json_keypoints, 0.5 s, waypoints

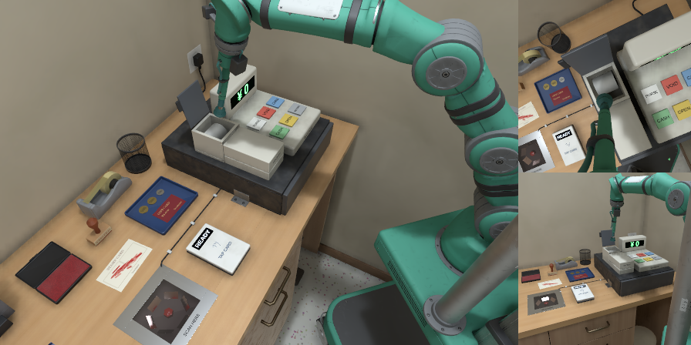R 494 543 242, 20 15 -97, 50 -87 -3, 40. Camera -235 646 815, 65 -18 -74, -28 -96 0
{"arm": {"points": [469.9, 525.5, 358.2, 478.7, 569.4, 242.9, 508.6, 517.4, 241.0]}}

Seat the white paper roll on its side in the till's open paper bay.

{"arm": {"points": [463.1, 520.7, 393.3, 471.7, 564.3, 277.9, 501.6, 512.3, 276.1]}}
